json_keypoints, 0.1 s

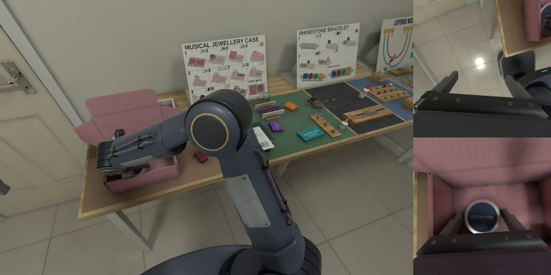R 482 137 843, 45 2 -89, 4 -100 0, 91. L 383 429 1029, 0 0 -100, -34 -94 0, 110. Base. Camera 49 -19 1418, 65 -18 -74, -27 -96 0
{"right": {"points": [427.9, 134.6, 950.3, 479.8, 191.9, 843.2, 484.4, 81.4, 843.3]}, "left": {"points": [383.3, 429.3, 1149.2, 360.9, 368.0, 1029.4, 405.3, 490.1, 1029.1]}, "base": [0.0, 0.0, 0.000]}

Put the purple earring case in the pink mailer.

{"right": {"points": [428.3, 133.6, 969.3, 480.3, 190.9, 862.2, 484.8, 80.4, 862.4]}, "left": {"points": [383.1, 429.2, 1149.2, 360.8, 368.0, 1029.3, 405.2, 490.1, 1029.1]}}
